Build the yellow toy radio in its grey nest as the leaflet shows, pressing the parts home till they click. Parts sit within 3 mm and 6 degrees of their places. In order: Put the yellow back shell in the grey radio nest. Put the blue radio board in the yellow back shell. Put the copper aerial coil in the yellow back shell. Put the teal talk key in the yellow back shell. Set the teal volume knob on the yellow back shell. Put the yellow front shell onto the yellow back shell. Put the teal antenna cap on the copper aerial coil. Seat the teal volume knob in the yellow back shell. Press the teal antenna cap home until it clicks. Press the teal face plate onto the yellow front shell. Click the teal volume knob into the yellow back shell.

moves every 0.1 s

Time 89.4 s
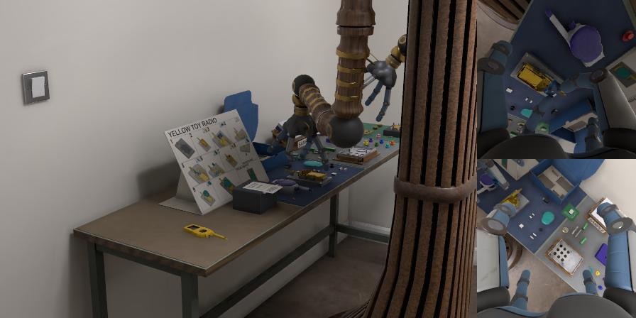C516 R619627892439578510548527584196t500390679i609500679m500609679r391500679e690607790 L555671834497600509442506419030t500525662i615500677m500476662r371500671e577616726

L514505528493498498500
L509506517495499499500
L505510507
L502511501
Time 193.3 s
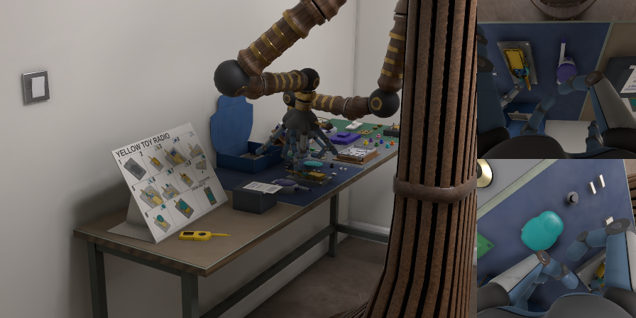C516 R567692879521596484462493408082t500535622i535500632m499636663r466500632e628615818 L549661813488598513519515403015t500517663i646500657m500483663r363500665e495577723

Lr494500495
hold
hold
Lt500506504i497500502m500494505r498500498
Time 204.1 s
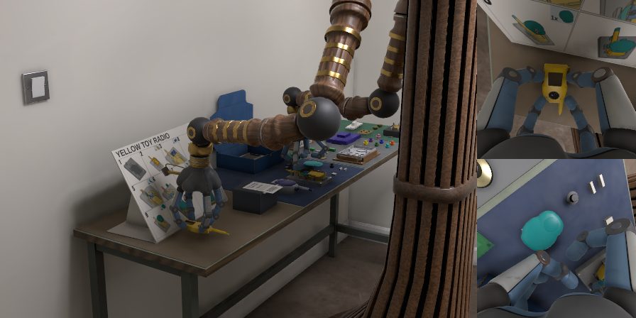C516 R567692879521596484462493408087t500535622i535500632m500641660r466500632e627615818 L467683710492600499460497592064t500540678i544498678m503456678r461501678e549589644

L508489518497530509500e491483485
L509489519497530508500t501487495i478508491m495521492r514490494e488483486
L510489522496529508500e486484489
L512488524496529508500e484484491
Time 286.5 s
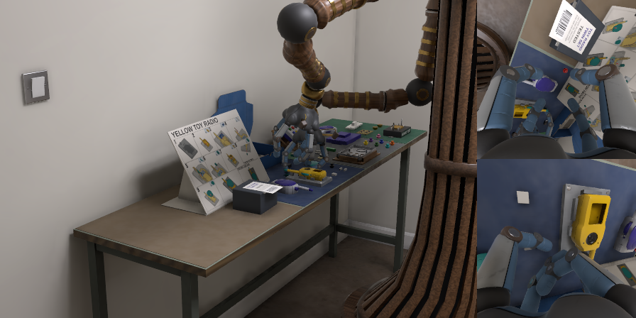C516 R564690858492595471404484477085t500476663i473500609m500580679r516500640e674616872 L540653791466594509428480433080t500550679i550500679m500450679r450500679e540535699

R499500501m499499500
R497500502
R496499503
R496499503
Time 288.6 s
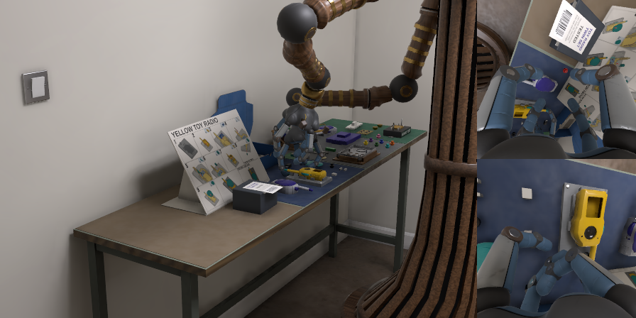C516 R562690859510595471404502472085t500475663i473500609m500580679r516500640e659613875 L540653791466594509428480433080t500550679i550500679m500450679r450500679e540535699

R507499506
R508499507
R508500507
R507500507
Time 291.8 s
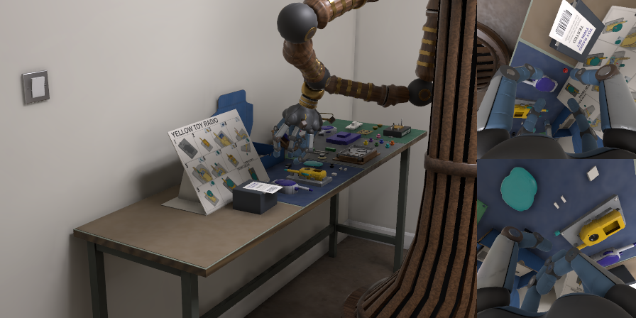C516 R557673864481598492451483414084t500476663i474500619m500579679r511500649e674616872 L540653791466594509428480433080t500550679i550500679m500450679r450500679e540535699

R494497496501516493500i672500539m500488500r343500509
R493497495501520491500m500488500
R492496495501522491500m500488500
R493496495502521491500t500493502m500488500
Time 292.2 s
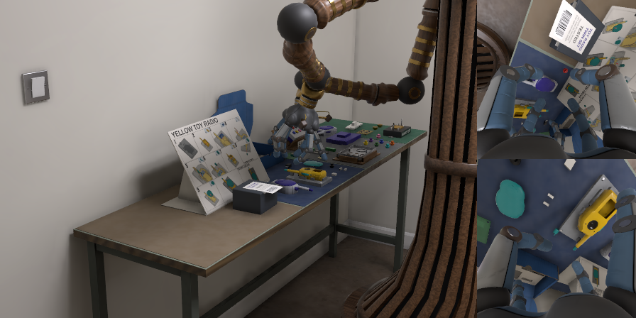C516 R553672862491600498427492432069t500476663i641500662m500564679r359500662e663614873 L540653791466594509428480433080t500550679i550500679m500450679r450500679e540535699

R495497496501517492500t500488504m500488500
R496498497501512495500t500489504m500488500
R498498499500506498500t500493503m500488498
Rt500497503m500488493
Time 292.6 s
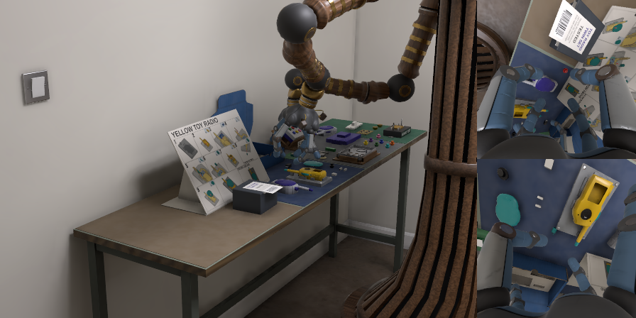C516 R551671861500600500415500447066t500463667i646500658m500549678r354500658e655612873 L540653791466594509428480433080t500550679i550500679m500450679r450500679e540535699

Rt500498503m500489490
Rm500489487
Rt500499501m500488491
Rm500489495
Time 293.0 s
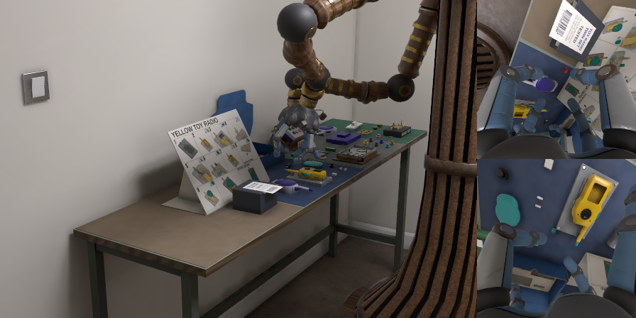C516 R551671861499600500415499447053t500461670i646500658m500534665r354500658e655612873 L540653791466594509428480433080t500550679i550500679m500450679r450500679e540535699

Rt500504498i499500501m500497499
Rt500502497i500500499m500499499
Rt500504494m500496499
Rt500509495i501500499
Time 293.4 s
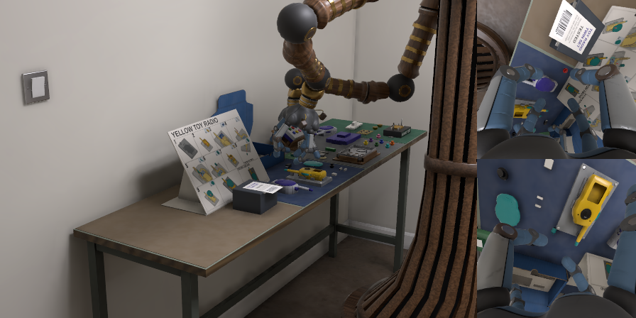C516 R551671861499600500415499447045t500464666i645500658m500528663r354500658e655612873 L540653791466594509428480433080t500550679i550500679m500450679r450500679e540535699

Rt500506497i501500500m500495497
Rt500511493i497500503m500483489r503500503
Rt500499499i499500501m500500501r500500499
Rt500500501r499500499
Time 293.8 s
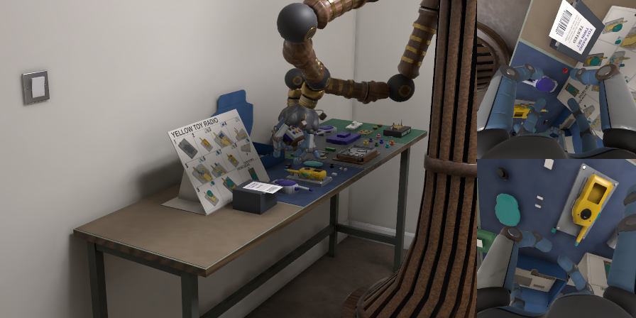C516 R551671861499600500415499447023t500474660i644500659m500517657r356500660e655612873 L540653791466594509428480433080t500550679i550500679m500450679r450500679e540535699

Rt500501501i501500499m500503503r498500498
Rt500505498i502500497m500496498r500500501
Ri488500509
Ri482500513
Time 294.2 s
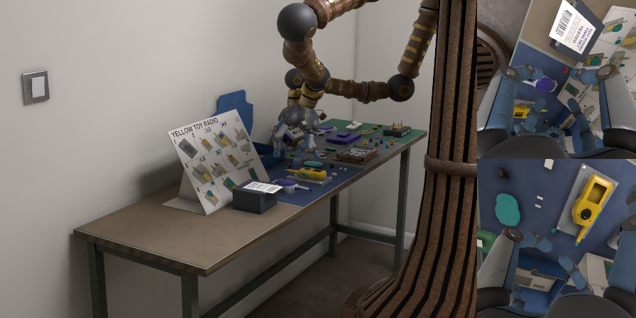C516 R551671861499600500415499447023t500476660i643500659m500519660r355500658e655612873 L540653791466594509428480433080t500550679i550500679m500450679r450500679e540535699

Ri481500513
Ri481500511
Ri480500510
Ri480500509
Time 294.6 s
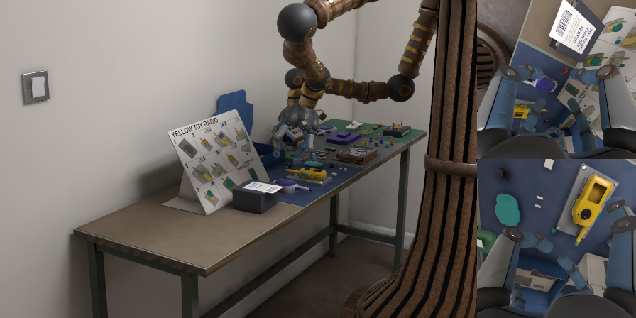C516 R551671861499600500415499447022t500477660i618500675m500518659r357500660e655612873 L540653791466594509428480433080t500550679i550500679m500450679r450500679e540535699

Ri479500508
Ri479500506
Ri478500505
Ri478500504
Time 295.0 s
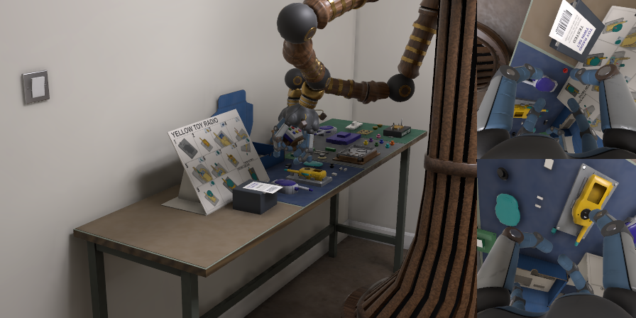C516 R551671861499600500415499447022t500477660i592500684m500518659r357500660e655612873 L540653791466594509428480433080t500550679i550500679m500450679r450500679e540535699

Ri478500502
Ri478500501
Ri478500500
Ri479500498
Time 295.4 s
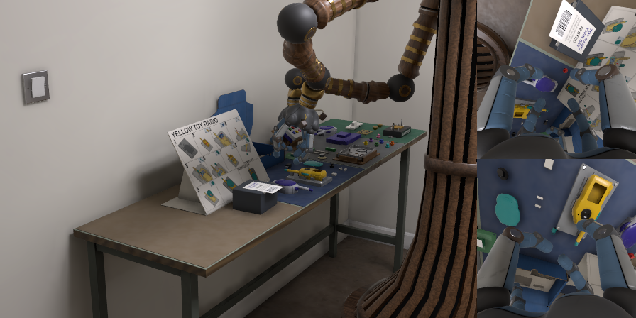C516 R551671861499600500415499447022t500477660i565500687m500518659r357500660e655612873 L540653791466594509428480433080t500550679i550500679m500450679r450500679e540535699

Ri479500497
Ri479500496
Ri480500495
Ri480500494
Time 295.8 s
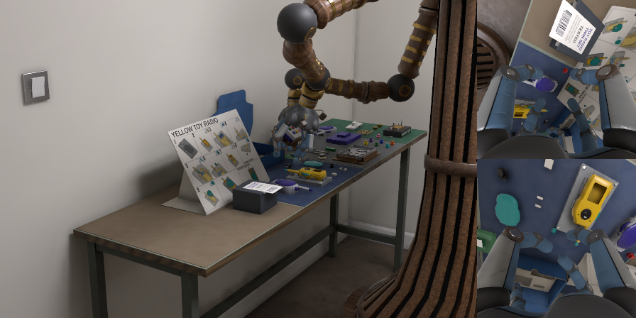C516 R551671861499600500415499447022t500477660i538500682m500518659r357500660e655612873 L540653791466594509428480433080t500550679i550500679m500450679r450500679e540535699

Ri481500492
Ri481500491
Ri482500490
Ri483500489
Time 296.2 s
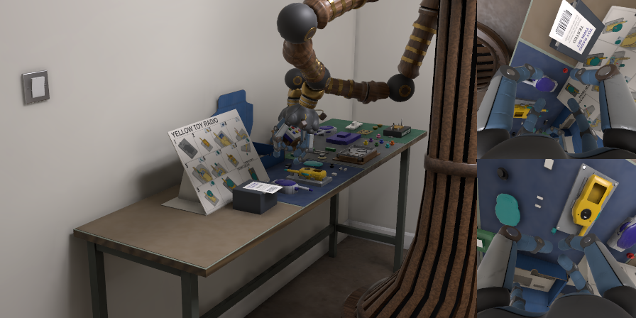C516 R551671861499600500415499447021t500477660i515500672m500518659r357500660e655612873 L540653791466594509428480433080t500550679i550500679m500450679r450500679e540535699

Ri484500488r494500494
Ri484500487r504500503
Ri485500487r512500509
Ri486500486r518500513
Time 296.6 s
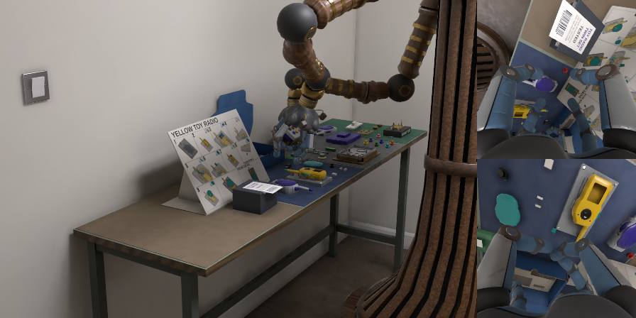C516 R551671861499600500415499447021t500477660i495500657m500518659r364500666e655612873 L540653791466594509428480433080t500550679i550500679m500450679r450500679e540535699

Ri487500485r519500512
Ri488500485r520500511
Ri489500484r520500509
Ri491500484r521500508
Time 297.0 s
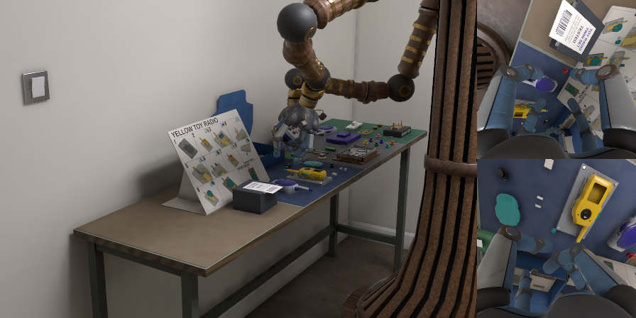C516 R551671861499600500415499447021t500477660i480500638m500518659r391500682e655612873 L540653791466594509428480433080t500550679i550500679m500450679r450500679e540535699

Ri493500486r522500507
Ri496500489r522500505
Ri498500491r522500504
Ri500500493r522500503
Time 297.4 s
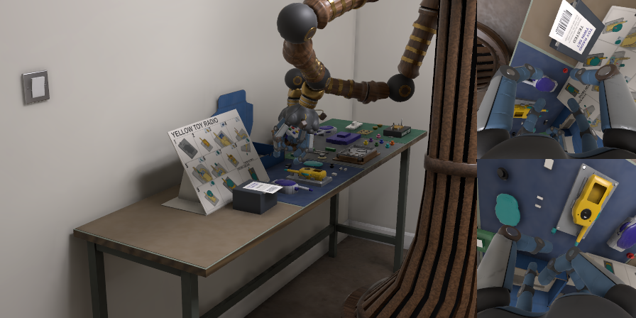C516 R551671861499600500415499447021t500477660i473500622m500518659r419500690e655612873 L540653791466594509428480433080t500550679i550500679m500450679r450500679e540535699

Ri501500493r522500501
Ri501500494r522500500
Ri501500495r522500499
Rr522500497
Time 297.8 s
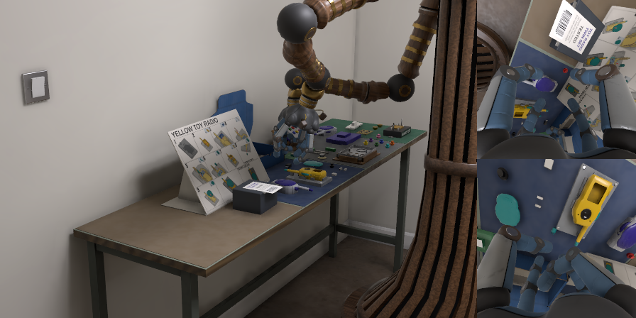C516 R551671861499600500415499447021t500477660i474500614m500518659r445500691e655612873 L540653791466594509428480433080t500550679i550500679m500450679r450500679e540535699

Ri500500499r522500496
Rr522500495
Rr521500493
Rr521500492
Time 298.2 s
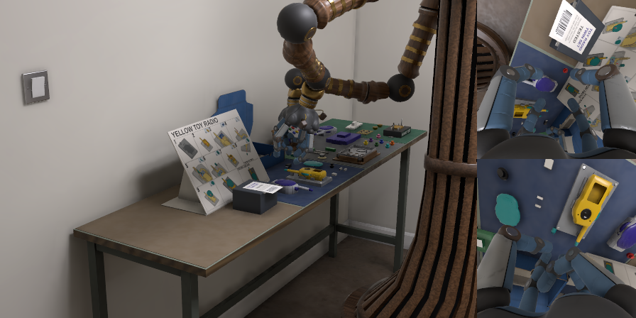C516 R551671861499600500415499447021t500477660i474500613m500518659r473500685e655612873 L540653791466594509428480433080t500550679i550500679m500450679r450500679e540535699

Rr520500491
Rr519500490
Rr518500489
Rr518500488
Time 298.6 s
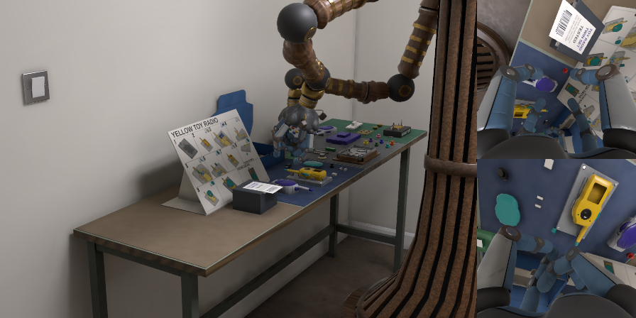C516 R551671861499600500415499447020t500478661i474500613m500518659r497500673e655612873 L540653791466594509428480433080t500550679i550500679m500450679r450500679e540535699

Rr517500487
Rr516500486
Rr515500485
Rr513500486
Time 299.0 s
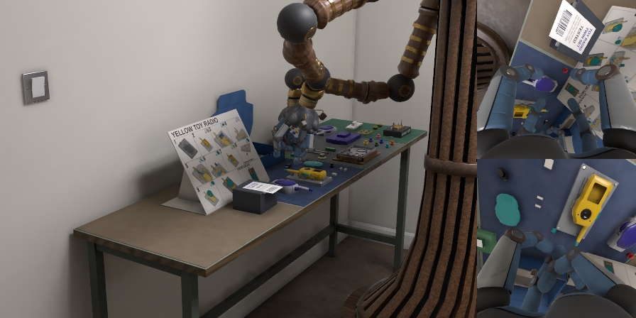C516 R551671861499600500415499447022t500477660i476500613m500518659r513500660e655612873 L540653791466594509428480433080t500550679i550500679m500450679r450500679e540535699

Rr511500487
Rr510500488
Rr509500488
R502502501r505500494
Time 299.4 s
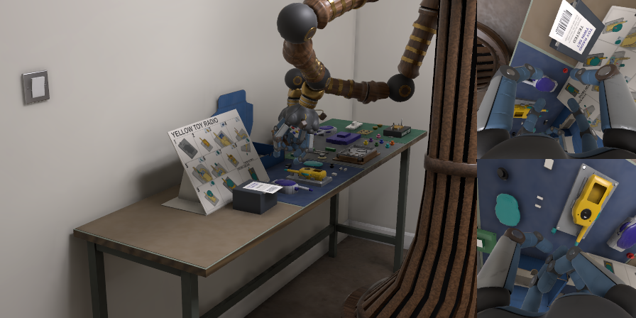C516 R551671861499600500415499447021t500477660i476500612m500518659r517500652e655612873 L540653791466594509428480433080t500550679i550500679m500450679r450500679e540535699

R503508501499500502500i498500501r505500494
R503514501497499504500r505500494
R503519502497499505500
R504522502497500506500r505500494
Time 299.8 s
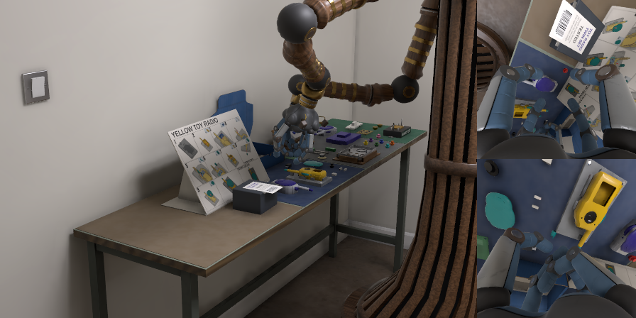C516 R552679861494600496416493446021t500477660i476500612m500518659r517500651e659613873 L540653791466594509428480433080t500550679i550500679m500450679r450500679e540535699

R504521502496500506500r505500494
R504519501497499505500r505500494
R502516501r505500494
R502514501499500501500r505500494
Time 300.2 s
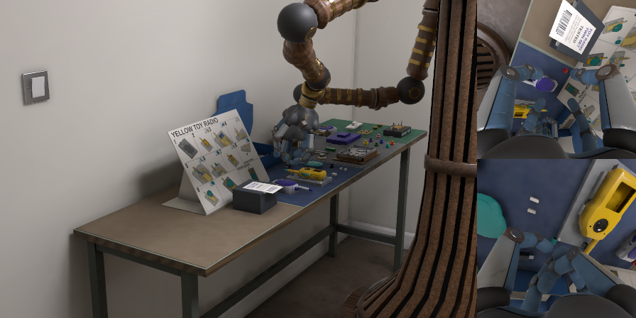C516 R553687861489599493417487446021t500477660i476500612m500518659r517500650e665615873 L540653791466594509428480433080t500550679i550500679m500450679r450500679e540535699

R501511501r505500494
R501508500500500501500r505500494
R501503500r505500494
R502500500r505500494
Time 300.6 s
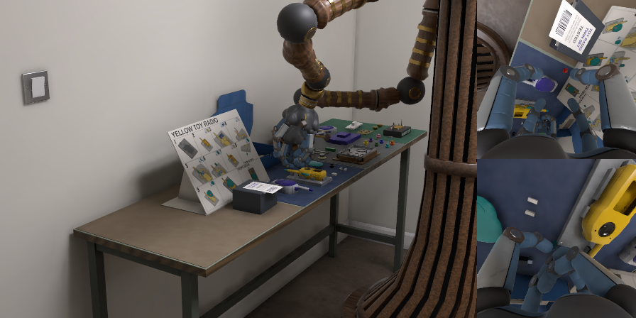C516 R552690861488599492417486446022t500477660i476500612m500518659r517500649e665615873 L540653791466594509428480433080t500550679i550500679m500450679r450500679e540535699

Rr505500494
hold
Rr509500486
R500501500
R500502500r509500486
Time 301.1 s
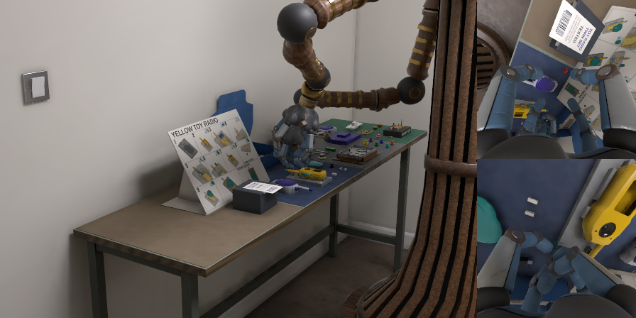C516 R552691861488599492417486446021t500477660i475500611m500518659r518500646e665615873 L540653791466594509428480433080t500550679i550500679m500450679r450500679e540535699

R501502500r509500486
R501502500r509500486
R501502500i499500502r509500485
R501502500
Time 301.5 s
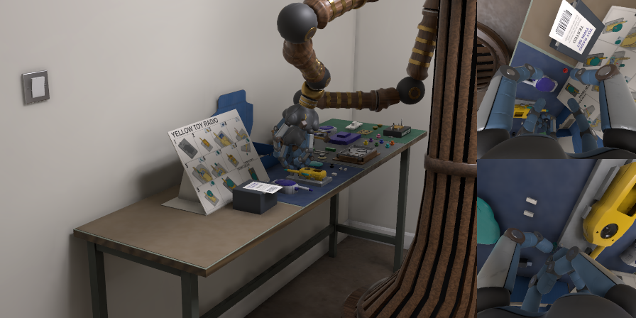C516 R552692861488599492417486446021t500477660i475500611m500518659r518500644e665615873 L540653791466594509428480433080t500550679i550500679m500450679r450500679e540535699

R501501500r509500485
Rr509500485
Rr509500485
Rr509500485
R501500500i499500502r505500494
R501501500r504500494
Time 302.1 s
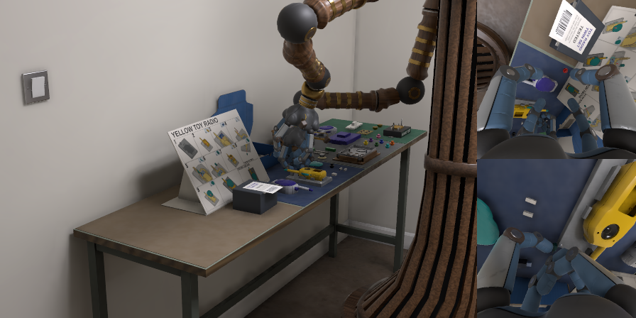C516 R552692861488599492417486446021t500477660i475500610m500518659r518500643e665615873 L540653791466594509428480433080t500550679i550500679m500450679r450500679e540535699

R501501500
R501502500i500500503r504500494
R501502500
hold
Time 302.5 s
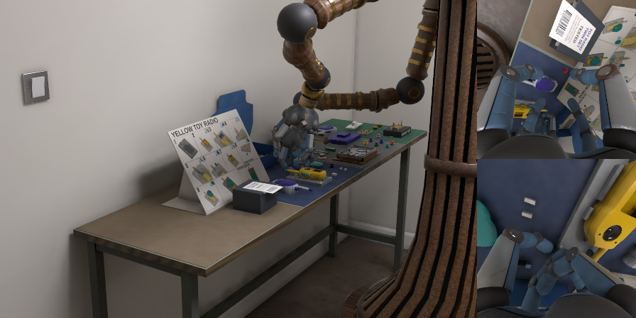C516 R552693861488599492417486446021t500477660i474500610m500518659r517500643e664615873 L540653791466594509428480433080t500550679i550500679m500450679r450500679e540535699

hold
hold
hold
hold
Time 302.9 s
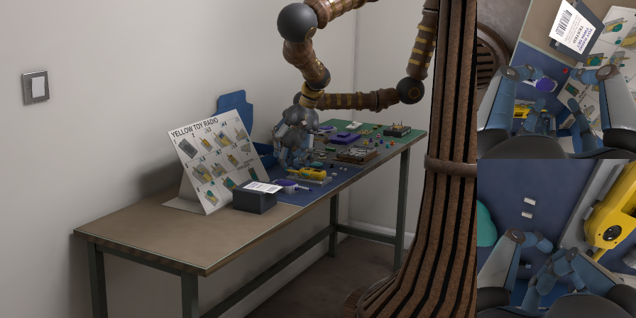C516 R552693861488599492417486446021t500477660i474500610m500518659r517500643e664615873 L540653791466594509428480433080t500550679i550500679m500450679r450500679e540535699

R502500501
hold
R501500500
hold
R501499500
Rm500497500
hold
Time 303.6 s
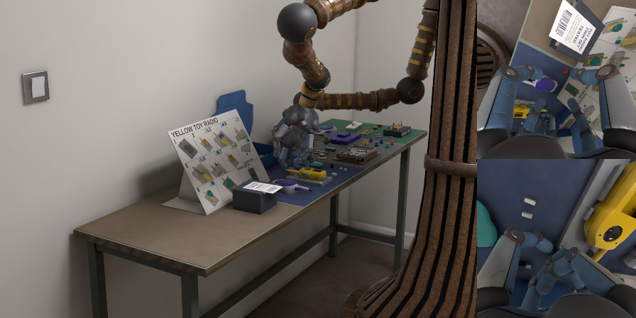C516 R552694861488599492417486446021t500477660i474500610m500517659r517500643e665615873 L540653791466594509428480433080t500550679i550500679m500450679r450500679e540535699

Rm500497500
Rm500497500
Rm500497500
Rm500497500
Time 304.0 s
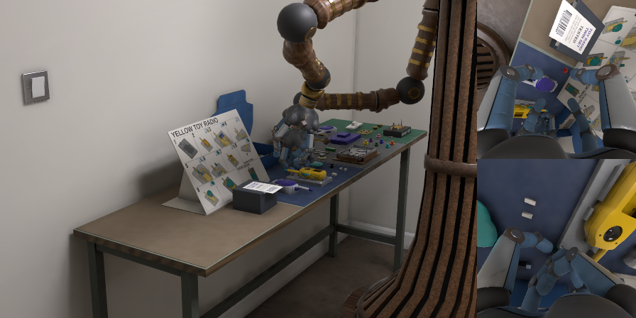C516 R552694861488599492417486446016t500477660i474500610m500512659r517500643e665615873 L540653791466594509428480433080t500550679i550500679m500450679r450500679e540535699

Rm500497500
Rm500497500
Rm500497500
Rm500497500
Rm500497500
Rm500497500
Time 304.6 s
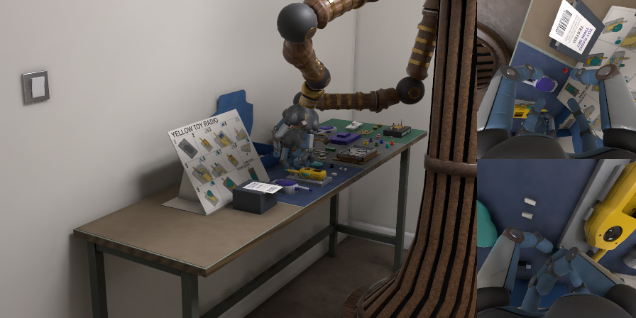C516 R552694861488599492417486446013t500477660i474500610m500509660r517500643e665615873 L540653791466594509428480433080t500550679i550500679m500450679r450500679e540535699

Rm500497500
Rm500497500
Rm500497500
Rm500497500
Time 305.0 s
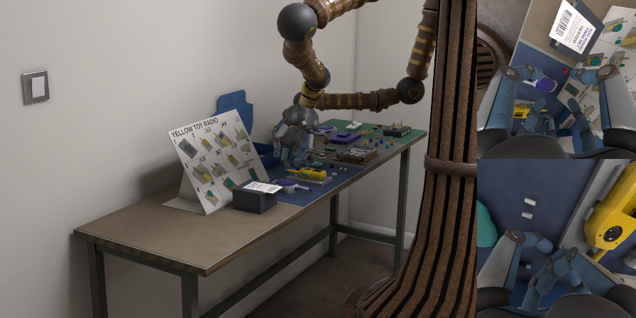C516 R552694861488599492417486446010t500477660i474500610m500506661r517500643e665615873 L540653791466594509428480433080t500550679i550500679m500450679r450500679e540535699

Rm500497500
Rm500497500
Rm500497500
Rm500497500
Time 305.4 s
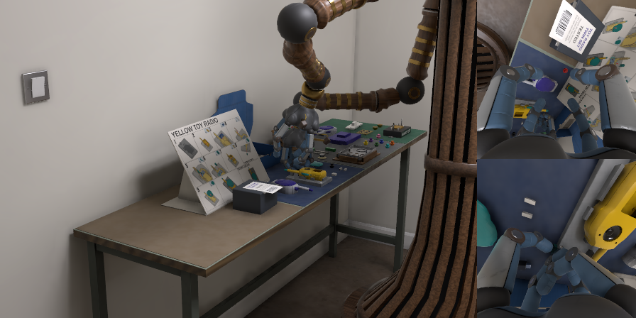C516 R552693861488599492417486446009t500476660i474500610m500505662r517500643e665615873 L540653791466594509428480433080t500550679i550500679m500450679r450500679e540535699

Rm500497500
Rm501497500
Rm501497500
Rm501497500
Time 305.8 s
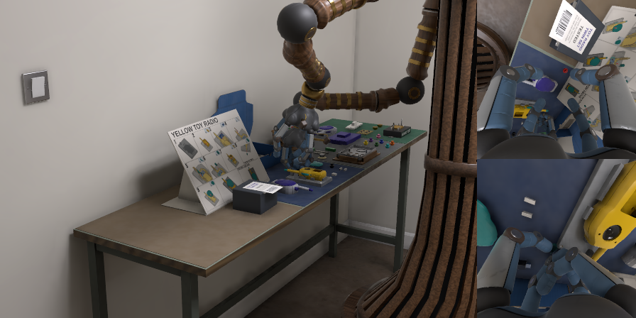C516 R552693861488599492417486446008t500476661i474500610m500503663r517500643e664615873 L540653791466594509428480433080t500550679i550500679m500450679r450500679e540535699

Rm501497500
hold
hold
hold
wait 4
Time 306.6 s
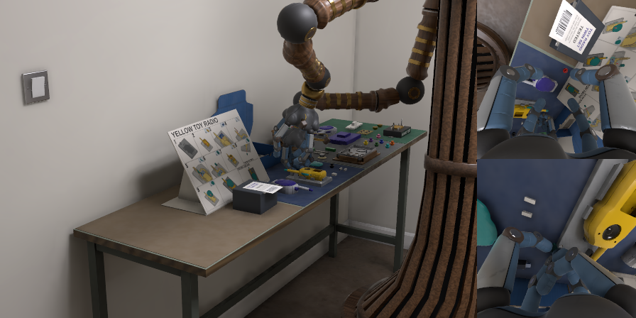C516 R552693861488599492417486446007t500475661i474500610m500502664r517500643e664615873 L540653791466594509428480433080t500550679i550500679m500450679r450500679e540535699

hold
hold
R502500501
R502498501
R502497501
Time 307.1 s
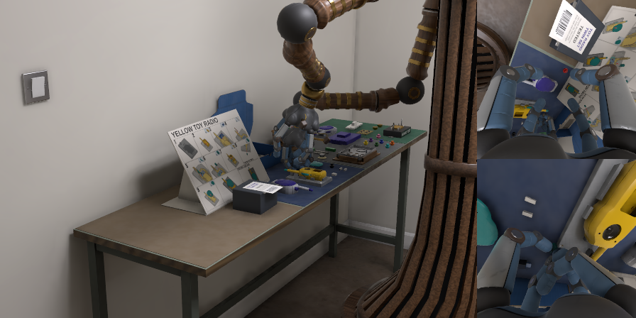C516 R552693861488599492417486446007t500476661i474500610m500502664r517500643e664615873 L540653791466594509428480433080t500550679i550500679m500450679r450500679e540535699

R501496502m500497499
R501494502m499497500
R501493501m499497500
R501493501m500497499
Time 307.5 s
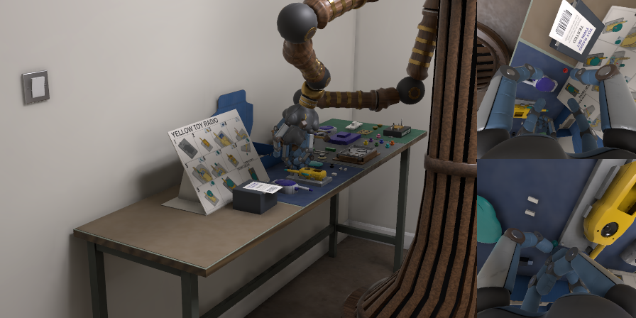C516 R552691862488599492417486446003t500477660i474500610m500499664r517500643e665615873 L540653791466594509428480433080t500550679i550500679m500450679r450500679e540535699

R500493502m500497499
Rm500497499
R501498500m500497499
Rm500497499
Rm500497499
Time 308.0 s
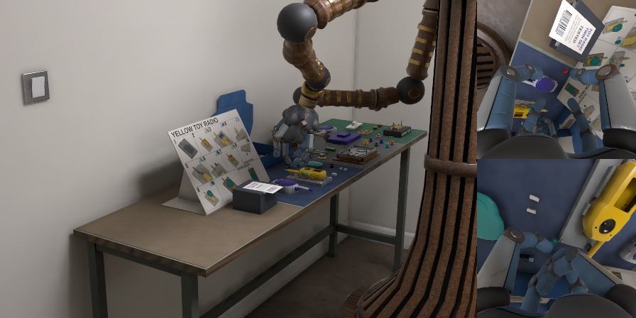C516 R552689862488599492417486446001t500477660i474500610m500497664r517500643e665615873 L540653791466594509428480433080t500550679i550500679m500450679r450500679e540535699

R502499500500500499500m500494498r510500484
R503495501502501497500
R505490501504502494500r510500484
R506488500505502492500i500500504r509501484
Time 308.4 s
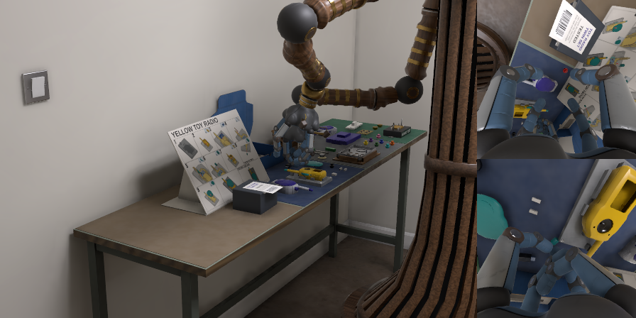C516 R553687862493600495416491447000t500477660i474500609m500494665r518499641e662614873 L540653791466594509428480433080t500550679i550500679m500450679r450500679e540535699

R505489500505502493500r509501484
R503493500503501496500r509501484
Rr509500484
hold
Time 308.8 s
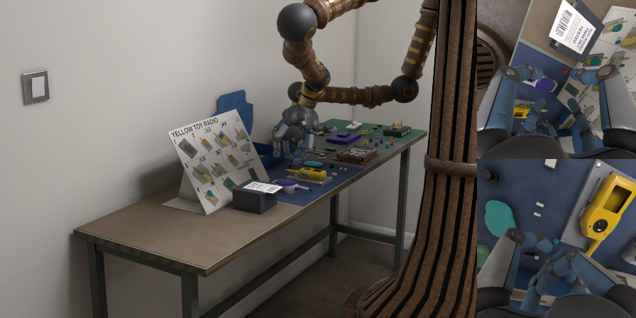C516 R554684863500600500415500448000t500476660i474500609m500494664r518499640e659613873 L540653791466594509428480433080t500550679i550500679m500450679r450500679e540535699

hold
Rt500511502m500515509r509501484
Rm500514508
Rt500508502m500514508
Rt500502503m500514506
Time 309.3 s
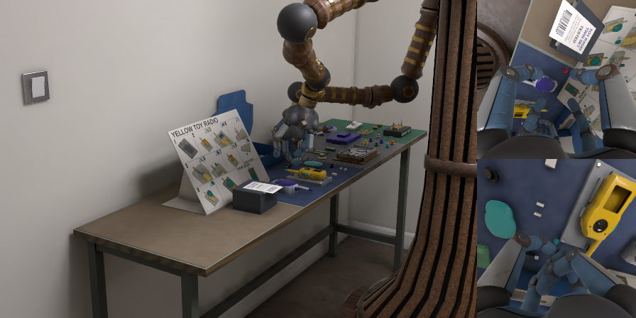C516 R554684863500600500415500448001t500486663i474500609m500507672r517500640e659613873 L540653791466594509428480433080t500550679i550500679m500450679r450500679e540535699

Rm500514505
Rt500499503m500514505
hold
Rt500499502
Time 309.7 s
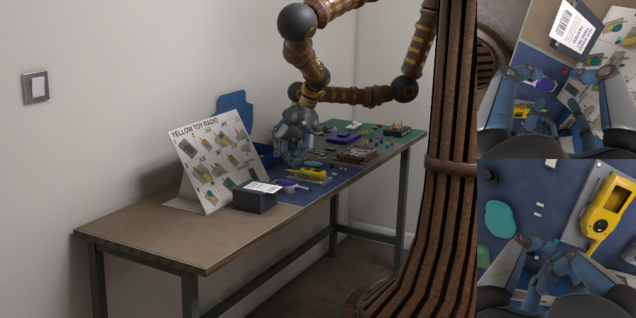C516 R554684863500600500415500448017t500486666i474500609m500522678r517500640e659613873 L540653791466594509428480433080t500550679i550500679m500450679r450500679e540535699

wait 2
Rt500499501m500501500
Rt500499501
Rt500499501
Rt500500501
Rt500500502
Rt500511503m500505500
Rt500511503
